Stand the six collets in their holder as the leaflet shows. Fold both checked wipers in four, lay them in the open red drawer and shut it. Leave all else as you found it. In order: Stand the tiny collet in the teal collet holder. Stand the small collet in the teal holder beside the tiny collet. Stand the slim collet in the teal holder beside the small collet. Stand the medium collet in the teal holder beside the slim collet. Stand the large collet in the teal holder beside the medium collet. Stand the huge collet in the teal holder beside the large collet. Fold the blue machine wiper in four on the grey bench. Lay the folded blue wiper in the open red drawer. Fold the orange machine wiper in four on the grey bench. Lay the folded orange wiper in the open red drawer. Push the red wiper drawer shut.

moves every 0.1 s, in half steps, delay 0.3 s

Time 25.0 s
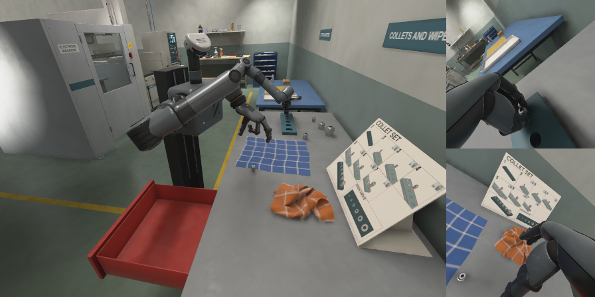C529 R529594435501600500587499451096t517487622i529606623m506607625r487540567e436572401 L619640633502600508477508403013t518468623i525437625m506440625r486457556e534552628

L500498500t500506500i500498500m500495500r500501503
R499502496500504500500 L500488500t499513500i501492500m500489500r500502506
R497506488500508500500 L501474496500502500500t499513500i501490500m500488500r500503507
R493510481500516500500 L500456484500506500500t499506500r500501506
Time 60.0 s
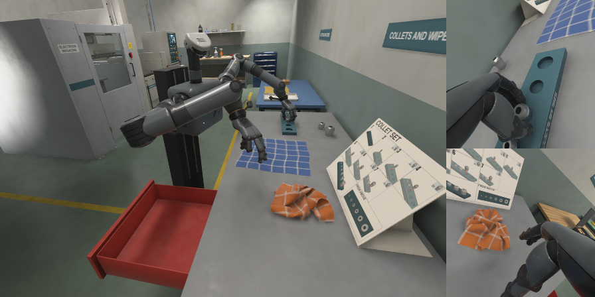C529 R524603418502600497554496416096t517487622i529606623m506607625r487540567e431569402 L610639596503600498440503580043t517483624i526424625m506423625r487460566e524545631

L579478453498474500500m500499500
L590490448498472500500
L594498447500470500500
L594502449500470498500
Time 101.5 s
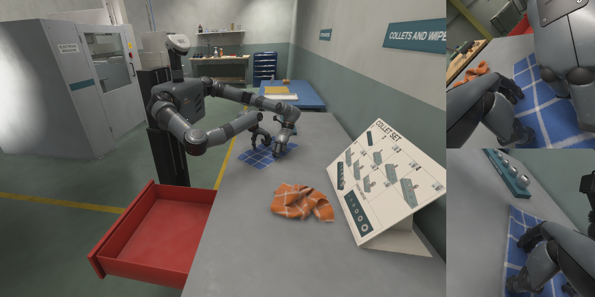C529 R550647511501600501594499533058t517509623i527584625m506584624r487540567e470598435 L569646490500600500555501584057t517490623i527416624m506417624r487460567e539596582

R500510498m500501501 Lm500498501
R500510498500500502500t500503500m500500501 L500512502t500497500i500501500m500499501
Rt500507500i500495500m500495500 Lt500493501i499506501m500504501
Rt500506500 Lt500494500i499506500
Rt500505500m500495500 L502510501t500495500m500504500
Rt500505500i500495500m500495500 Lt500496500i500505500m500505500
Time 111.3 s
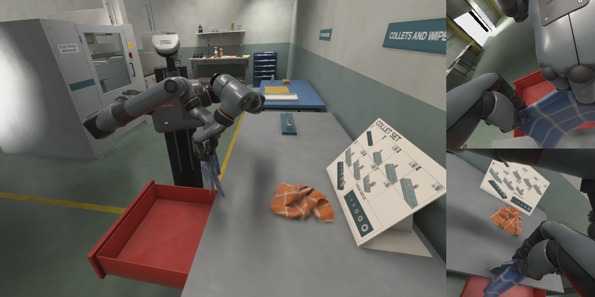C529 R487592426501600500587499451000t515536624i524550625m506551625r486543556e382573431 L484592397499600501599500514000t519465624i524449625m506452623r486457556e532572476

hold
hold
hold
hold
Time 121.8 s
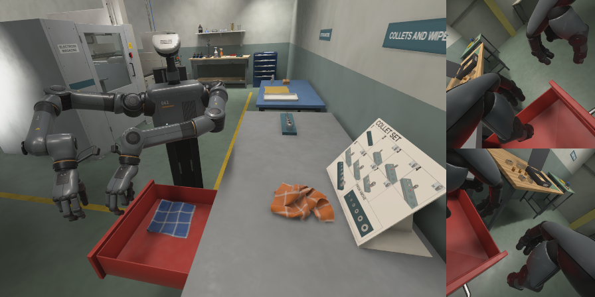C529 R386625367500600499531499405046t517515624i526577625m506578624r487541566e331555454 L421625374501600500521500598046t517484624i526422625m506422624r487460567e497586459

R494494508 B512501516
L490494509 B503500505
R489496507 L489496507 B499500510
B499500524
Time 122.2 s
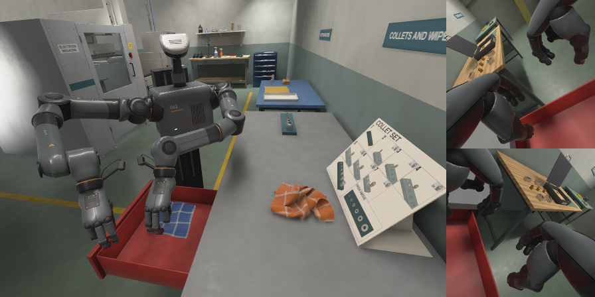C529 R416626349499600500543500410046t517515624i526577625m506578624r487541566e345555433 L450626361500600501507500600046t517484624i526422625m506422624r487460567e509586456

R506502499 L508502498 B500500540
B500500551
R508500500 L508500500 B500500559
R502498501500500500500 B500500564
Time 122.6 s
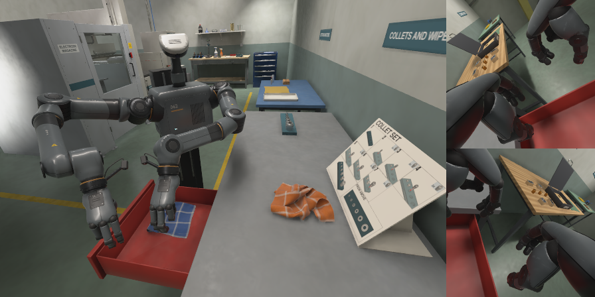C529 R419625349500600499546499411046t517515624i526577625m506578624r487541566e348555430 L453625362500600500504500600046t517484624i526422625m506422624r487460567e511586458

B500500570
B500500575
B500500579
L504500501 B500500581
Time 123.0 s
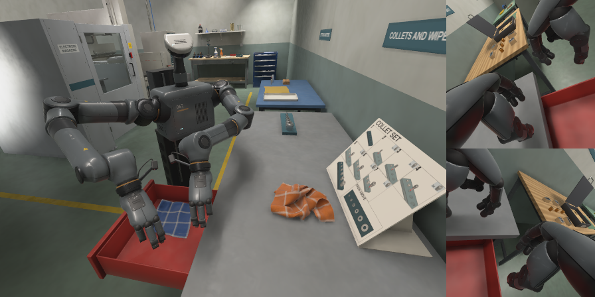C529 R454626348500600500562500422046t517515624i526577625m506578624r487541566e370555412 L485626367500600500485500599046t517484624i526422625m506422624r487460567e523586475

R500498502 B500500581
B500500580
B500500575
B500500571
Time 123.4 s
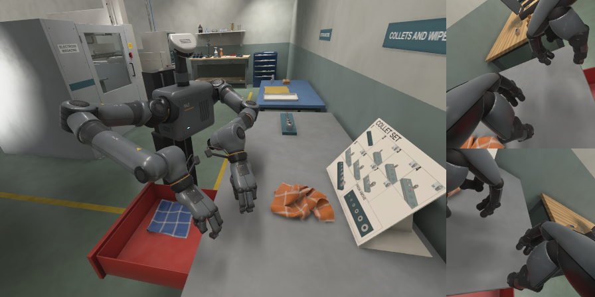C529 R488626355500600500577500436046t517515624i526577625m506578624r487541566e389555401 L515626379500600500465500594046t517484624i526422625m506422624r487460567e529586490

B500500564
B500500557
B500500548
L498500499 B500500537
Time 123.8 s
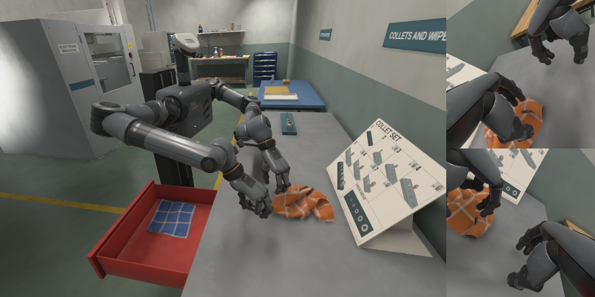C529 R524626370500600500589500455046t517515624i526577625m506578624r487541566e417555393 L544626400500600500445500584046t517484624i526422625m506422624r487460567e533586511

R496500499 B500500526
L495498497 B500500515
R495500497 L495498497
hold
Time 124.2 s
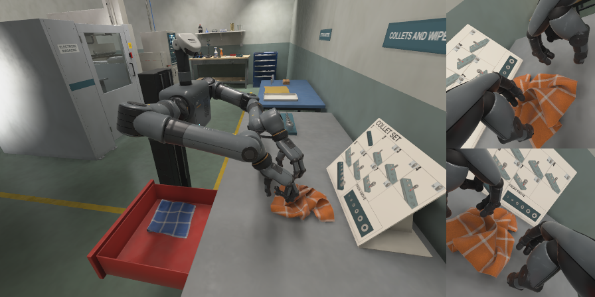C529 R546625385500600500595500470046t517515624i526577625m506578624r487541566e438555391 L561626418500600500433500574046t517484624i526422625m506422624r487460567e533586527

hold
hold
hold
Rt500502500i500499500m500499500 Lt500498500i500502500m500502500
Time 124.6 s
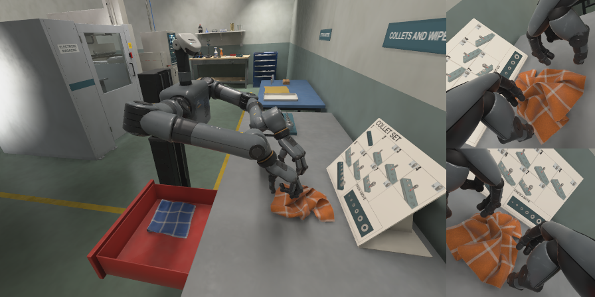C529 R548625386500600500596500471046t517515624i526577625m506578624r487541566e439555391 L563626420500600500431500573046t517484624i526422625m506422624r487460567e533586527

R497508503t500504500i500498500m500498500 L497508503t500495500r500500499
R491520504t500501500i500499500m500499500 L493520506t500499500i500501500m500501500
R487540505t500501500m500499500 L492538510i500501500m500501500
R489556505 L492554510t500501500
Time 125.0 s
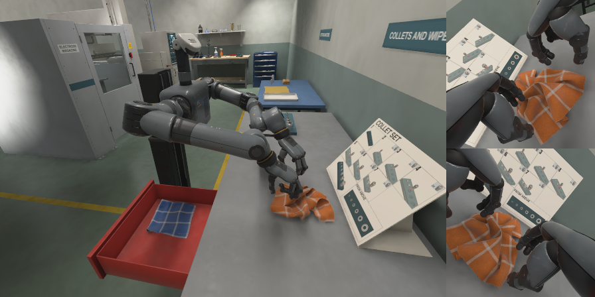C529 R547626387500600500596500471043t517517624i526577625m506577624r487541566e439555391 L562626420500600500431500573043t517482624i526423625m506423624r487460567e533586528

R491564506 L494562508
R493564504 L495562505
R497552503 L497550503
R498536500 L498534500
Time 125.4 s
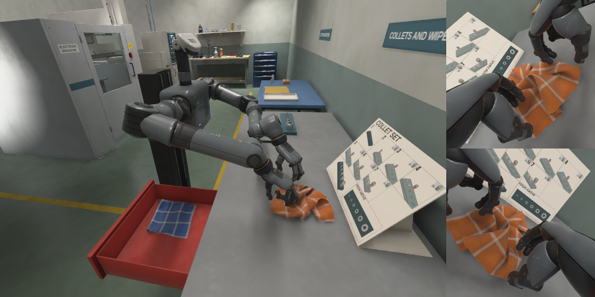C529 R545637387500600500596500471042t517518624i526576625m506576624r487541566e440557390 L561636421500600500431500573042t516483624i526424625m506424624r487460566e533592530

R498522500 L498520500
R500512500 L500512502
R500510500 L500508502
L500510500
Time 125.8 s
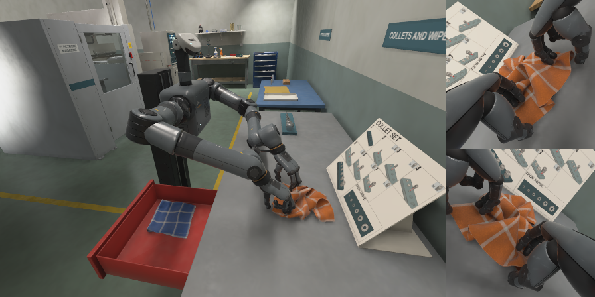C529 R545645388501600500596499471042t517518624i526576625m506576624r487541566e441561389 L560645422500600500431500573042t516483624i526424625m506424624r487460566e531596530

L500510498
L501508498
L502508500
Rm500501501
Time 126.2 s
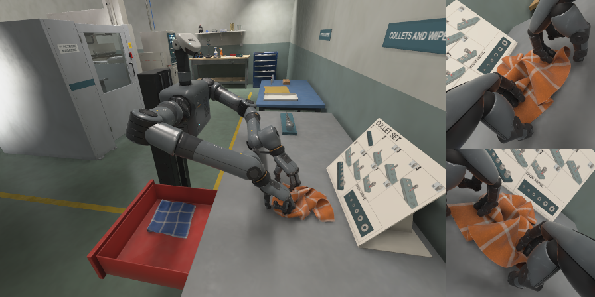C529 R545646388501600499596499471041t517518624i526575624m506576624r487541566e441561389 L560646422500600500431500573042t516483624i526424625m506424624r487460566e531597530

Li500499500
hold
Ri500502501
Lm500499500
R498510500i500502500 L502510500t501500500
R498512500500500502500t500502500i500498500m500498500 L502512500t501498500i500501500m500501500
Rt500505500i499494500m500495500 Lt500495500i500504500m500505500
R500512498500500502500t500505500i500495500m500495500 L501510498
Rt500505500i499494500m500495500 Li500504500m500505500
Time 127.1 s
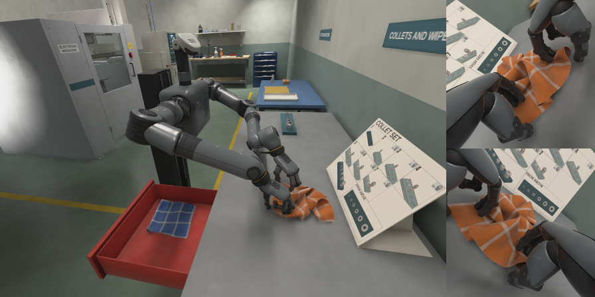C529 R545646388502600499596498471042t517518624i526576625m506576625r487541566e441561389 L560646422500600500431500573042t517483623i526424624m506424624r487460566e531597530

Rt500504500i499494500m500495500 L502510500t501495500i500504500m500505500
R498510499t500504500m500495500 Lt501494500i500504500m500505500
Rt500505500i499494500m500495500 Li500504500m500505500
Ri499494500m500495500 Lt500494500i500504500m500505500
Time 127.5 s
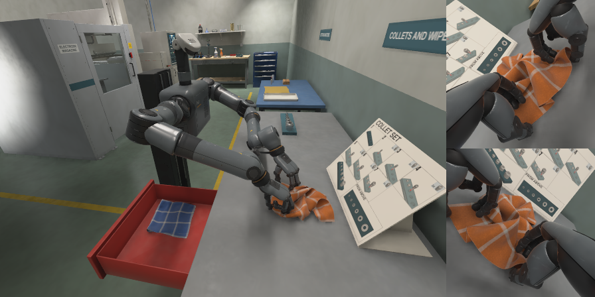C529 R545646388503600499596497471029t517524624i526570625m506569625r487541566e441561389 L560646422500600500431500573035t516481624i526429624m506430624r487460566e531597530

R498512499t500504500i499494500m500495500 Lt500493499i500504500m500505500
Rt500505500i499493500m500495500 L503508497i500504500m500505500
Rt500505500i499493500m500495500 Lt501492499i500504500m500505500
Rt500505500i499493500m500495500 L502510500t501495500i500504500m500505500
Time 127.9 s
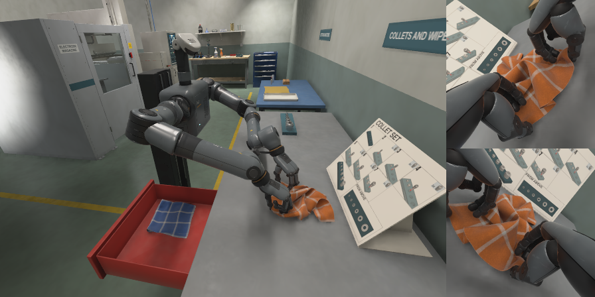C529 R545645388503600499596497471019t517528624i525564625m506564625r487541566e441561389 L560646422500600500431500573029t516480624i525433624m506436624r487460566e531597530

Rt500505500i499493499m500495500 Lt500496500i500504500m500505500
R496512499t500505500i499492499m500495500 Lt500496500i500504500m500505500
R498510499t500506500i499493499m500495500 Lt500496500i500504500m500505500
Rt500506499i500498499m500495500 Lt500495500i500504500m500505500
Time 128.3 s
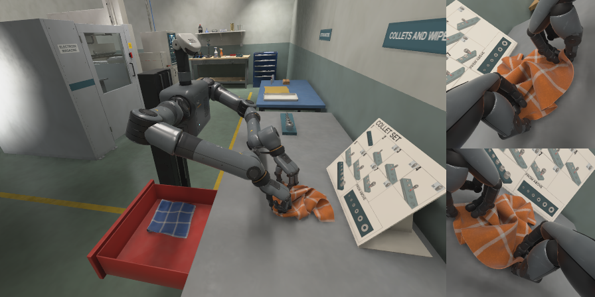C529 R545645388503600499596497471006t517534624i524557625m506557625r487541566e441561389 L560646422500600500431501573016t517473623i525438624m506442625r487460566e531597530

R498512499t500508499i500500499m500495500 Lt500495500i500504500m500505500
Rt500507498i500496499m500498499 Lt500494500i500504500m500505500
Rt502521492i499487496m500492495r500500498 L504510499t500493500i500504500
Rt505535482i498479491m500485490r500500497 Lt501492500i500505501
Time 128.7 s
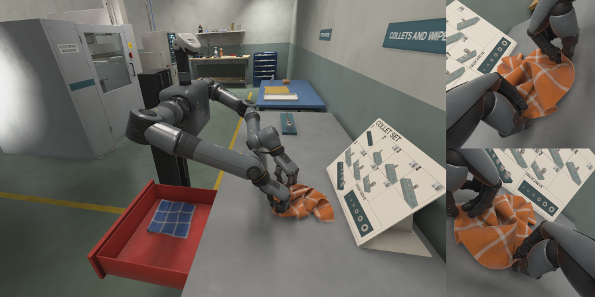C529 R545645388502600499596498471000t517537624i524553625m506551625r487541566e441561389 L560646422500600500431500573009t516471624i524443624m506448625r487460566e531597530

Rt507541477i498476488m500482488r500500497 Lt501491499i500505500
Ri498476489r500500497 L504510499t501490499i500505499
Rm500483489r500500497 Lt500490499
Rr500500497 Lt502483495i499507498m500507497
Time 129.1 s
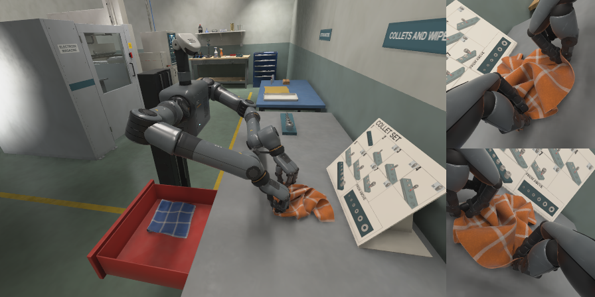C529 R545645388502600499596498471000t516540624i524552625m506550624r487541564e441561389 L560646422500600500431500573001t516467625i524448625m506452625r487460566e531597530

Rm500483489r500500497 L504510499t504469487i499516494m500514492r500500497
Lt507457477i498523489m500520487
Ri498477489r500501497 Lt507456476m500520486r500500497
Li498522489m500519487r500500497
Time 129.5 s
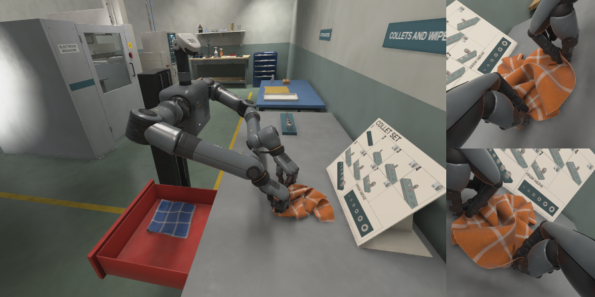C529 R545646388502600499596498471000t516539624i524551625m506549624r487541560e441561389 L560646422500600500431500573000t516465625i524449625m506451626r487460566e531597530

Lr500500497
Rr500501499 Lr500500497
Lr500500497
hold
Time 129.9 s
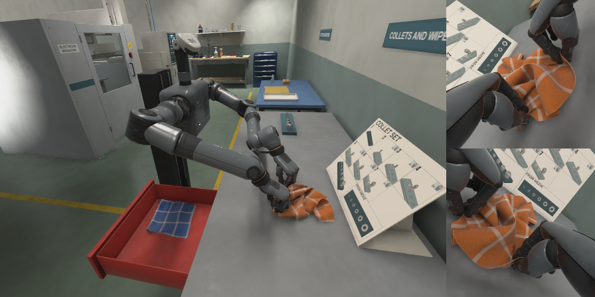C529 R545646388502600499596498471000t516539624i524551625m506549624r487542557e441561389 L560646422500600500431500573000t516464625i524450625m506452625r487460561e531597530

R500506498 L504504501r500499498
R502498501500502500500 L507496502
R506482507500504500500 L512480507500502500500r500499499
R507462513498504499500 L516462513498502499500r500499499
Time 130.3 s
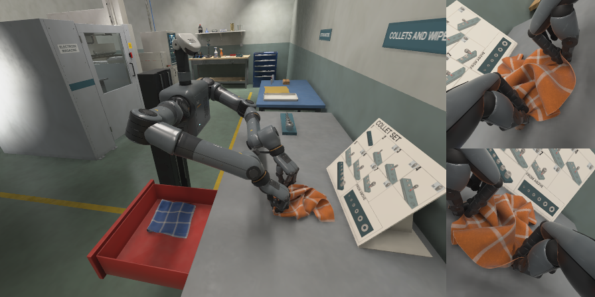C529 R545646388502600499596498471000t516539624i524551625m506549624r486542556e441561389 L560646422500600500431500573000t516464625i524450625m506452625r487460558e531597530

R511438520497506497500 L519440520495502497500r500499499
R513424526497508495500 L523424525495502497500r500499499
R516412529495510495500 L528412528495504495500
R518404530495510495500 L532404529495504495500e527462534
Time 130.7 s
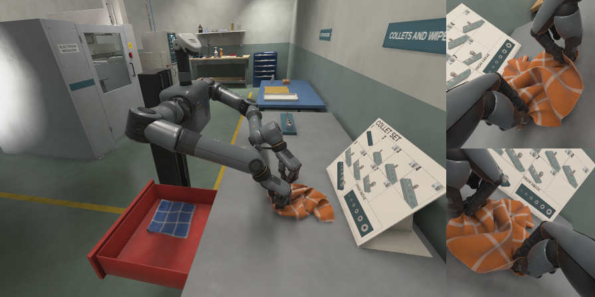C529 R546638390503600498595496468000t516540624i524551625m506549624r486542556e440558390 L563638424501600498432502574000t516464625i524450625m506452625r487458557e534595534

R521400534497510495500 L535400530495504497500e525458533
R521398534496510493500 L535396530495504495500e522456531
R521398534494510493500 L533398533495504495500
R521398536494510493500 L535398532493504496500
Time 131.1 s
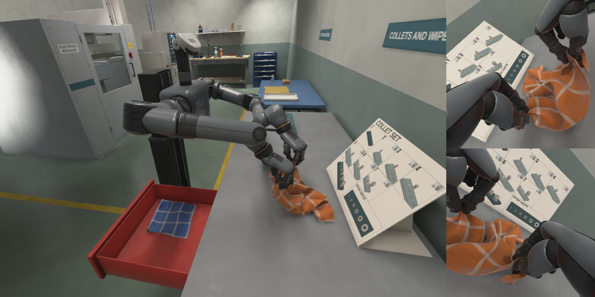C529 R550618397507600495592491462000t516540624i524551625m506549624r486542556e439553391 L570618431504600494434508575000t516464625i524450625m506452625r486457556e540587541

R526402539494512493500 L541402533493504496500
R531406540494514493500 L549406537493504496500
R536412543494514493500 L553414540492504494500
R540416545492514492500 L560416542492504494500
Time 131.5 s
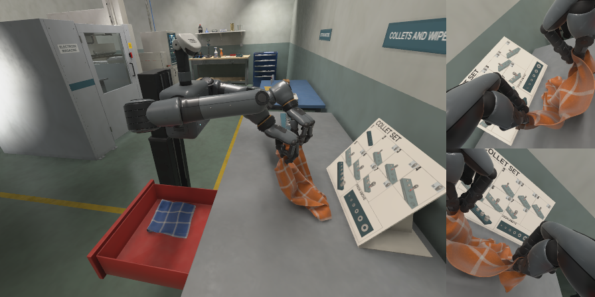C529 R554599404512599491588486456000t516540624i524551625m506549624r486542556e441553391 L576599436508599489437513577000t516464625i524450625m506452625r486457556e542581546

R546422550491516490500 L567424545490506494500
R551428553491516490500 L572426548490506492500
R555436554491518490500 L576436549490506492500
R557442556489518488500 L581444552489506490500
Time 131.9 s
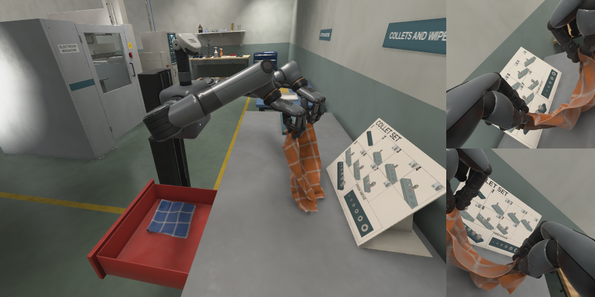C529 R564578414517597485581477446000t516540624i524551625m506549624r486542556e461559390 L590578446512598482441522578000t516464625i524450625m506452625r486457556e545573553

R560448557489518488500 L586448553487506491500
R562454557491518488500e588470554 L586452553487506491500
R559458553491518488500e572454558 L583458549490506492500
R552462549491516488500e554444557 L573464543490506492500
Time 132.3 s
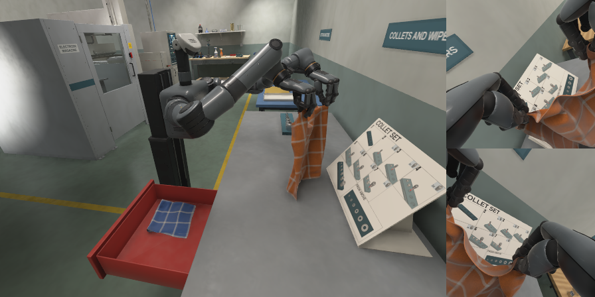C529 R576566425522595477571468437000t516540624i524551625m506548624r486542556e484558398 L607565457517595474446531578000t516464625i524449625m506452625r486457556e546569557

R543466539493514489500e540450552 L560468534490504492500
R532472529496510491500e530460544 L547476529494502493500
R523482519497506495500e518472530 L532482519497502497500
R513490511497504497500e511480520 L519488512498502499500
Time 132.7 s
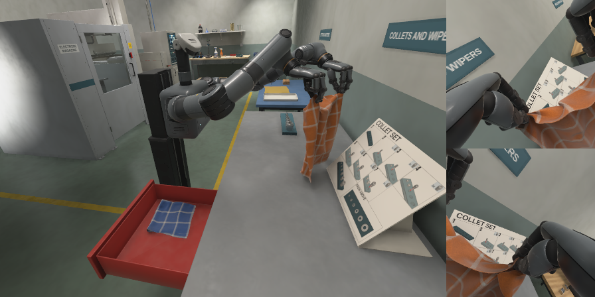C529 R587558435525592469562460432000t516540624i524551625m506548623r486542556e494550408 L622558465520592466451539578000t516464625i524449625m506452625r486457556e545565557

R505496505e505488511 L509494504
R502498501 L502498501500500498500
L500500500
hold
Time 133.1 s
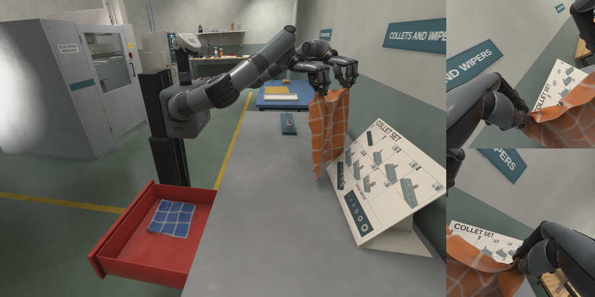C529 R591555438526590466557457430000t516540624i524551625m506548623r486542556e499544415 L628554469521590463454543578000t516464625i524449625m506452625r486457556e544561554

hold
hold
hold
R498500500
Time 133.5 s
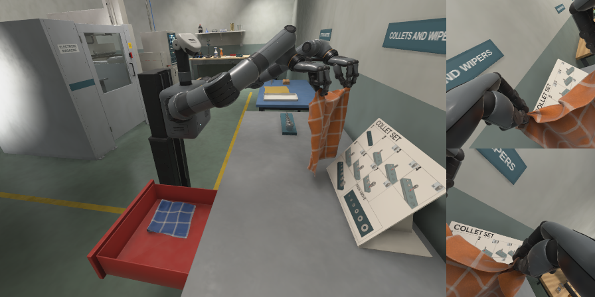C529 R592555439527590466557457430000t516540624i524551625m506548623r486542556e499543415 L629554469522590463454543578000t516464625i524449625m506452625r486457556e544561554

R496500499 L503500503
R495500495e493490498 L503498505
R494500493e489486497 L505498505
R492498494e489488497 L505498505
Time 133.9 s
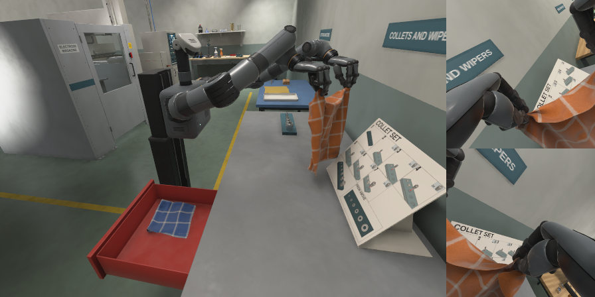C529 R591555438527590466557457430000t516540624i524551625m506548623r486542556e499543415 L629555469522590463454543578000t516464625i524449625m506452625r486457556e544561554

R490500494 L505500505
R492500494 L508498506
R492500494500502500500 L508498506
R492500494 L508500506
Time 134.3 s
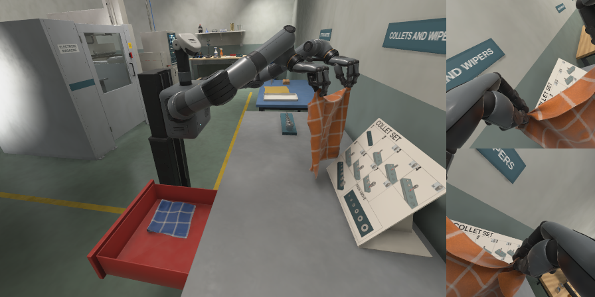C529 R590555437527590466557457430000t516540624i524551625m506548623r486542556e496541414 L630554470522590463454543578000t516464625i524449625m506452625r486457556e544560553

R490500494 L508500508
R490500494 L508500508
R500500500 L498500499
L496500499
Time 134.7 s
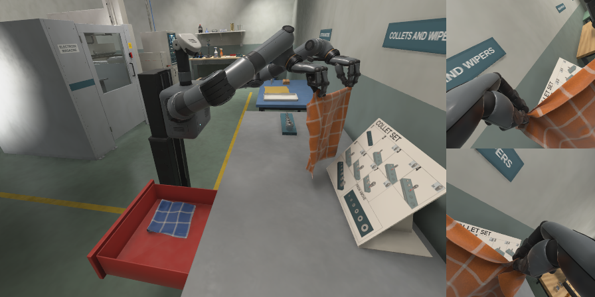C529 R588555436527590466556457430000t516540624i524551625m506548623r486542556e495541413 L632554472522590463454543578000t516464625i524449625m506452625r486457556e544558552

hold
R500498502
hold
hold
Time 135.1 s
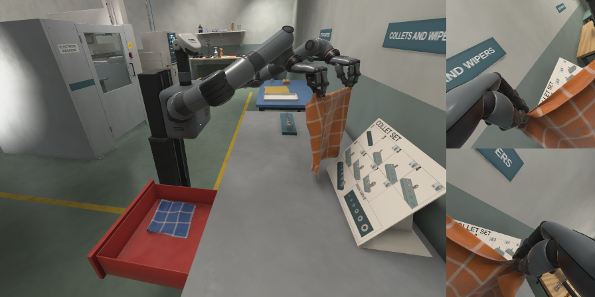C529 R588555436527590466556457430000t516540624i524551625m506548623r486542556e495541413 L632554471522590463454543578000t516464625i524449625m506452625r486457556e544559552

hold
L500500500
hold
hold
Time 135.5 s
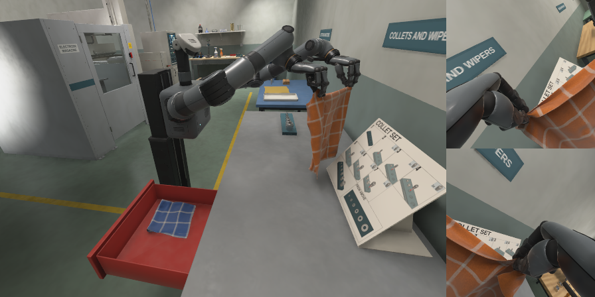C529 R588555436527590466556457430000t516540624i524551625m506548623r486542556e495541413 L632554471522590463454543578000t516464625i524449625m506452625r486457556e544559553

hold
hold
hold
hold
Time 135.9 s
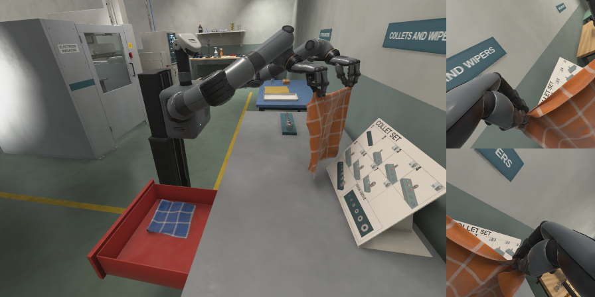C529 R588555436527590466556457430000t516540624i524551625m506548623r486542556e495541413 L632554471522590463454543578000t516464625i524449625m506452625r486457556e544559552

hold
hold
hold
hold
